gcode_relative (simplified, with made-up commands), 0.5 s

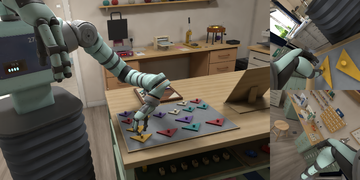R 503 -43 442, -1 0 -100, 100 0 -1, 81, tips 13 -10 103, 18 89 104, 3 90 105. L 298 301 54, 0 1 -100, -5 100 1, 21, tips 13 -23 105, 20 -56 105, 5 -56 105. Base. Camera 830 -135 522, -73 57 -39, 64 77 -6

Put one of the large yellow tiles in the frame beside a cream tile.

T1 G91 G1 X0.4 Y0.0 Z-0.1
T2 G91 G1 X-0.3 Y0.7 Z-23.1 A0.0 B0.0 C0.0 S17.0
T2 M100 (thumb) -0.1 -2.6 0.0
T2 M100 (index) 0.0 1.1 0.0
T2 M100 (middle) 0.0 2.4 0.0
